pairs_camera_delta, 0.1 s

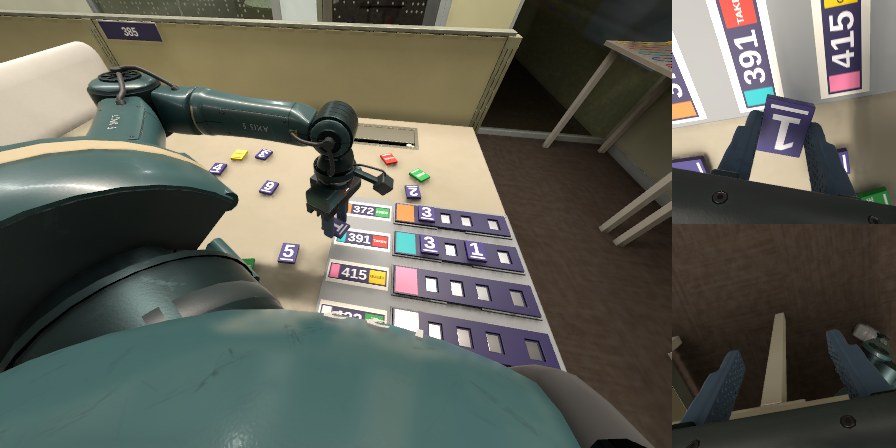R 570 143 337, 1 65 76, -18 75 -64, 72. L -1 1 501, 1 65 76, -56 63 -54, 37. Base. Head 42 49. Camera 460, 0 -65 -76

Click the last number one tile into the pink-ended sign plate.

R: position x=+0 y=+0 z=+0 | L: position x=+34 y=+10 z=-8 rotation rx=+0.5 ry=+6.0 rz=+7.1 grip=-36 | base forward=+0 left=+0 turn_left=+0.0 | head pan=-0.1 tilt=+0.0
